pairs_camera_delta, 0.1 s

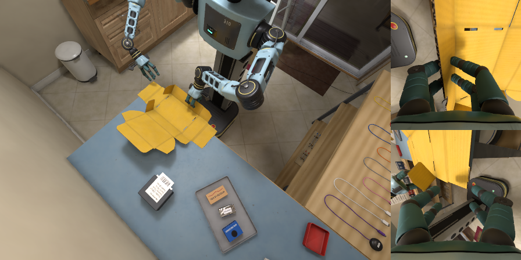R -260 -333 1129, 57 71 42, -51 -10 85, 55, tips 18 -36 131, 19 36 131, -19 36 131, -19 -36 131. L -25 -146 1065, -30 62 72, -59 47 -65, 0, tips 19 -4 126, 19 -16 128, -19 -16 128, -19 -4 126. Base. Camera 963, 3 -38 -93

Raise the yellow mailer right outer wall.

R: position x=+16 y=+19 z=+8 rotation rx=+0.1 ry=-0.3 rz=+0.3 grip=-1 thumb thumb_x=+0 thumb_y=+0 thumb_z=+1 index index_x=+0 index_y=+0 index_z=+0 middle middle_x=+0 middle_y=+0 middle_z=+0 ring ring_x=+0 ring_y=+1 ring_z=+1 | L: position x=+0 y=+0 z=+0 rotation rx=+0.0 ry=+0.0 rz=+0.1 thumb thumb_x=+0 thumb_y=-14 thumb_z=-9 index index_x=+0 index_y=+32 index_z=-20 middle middle_x=+0 middle_y=+31 middle_z=-19 ring ring_x=+0 ring_y=-26 ring_z=-22 | base forward=+0 left=+0 turn_left=+0.0
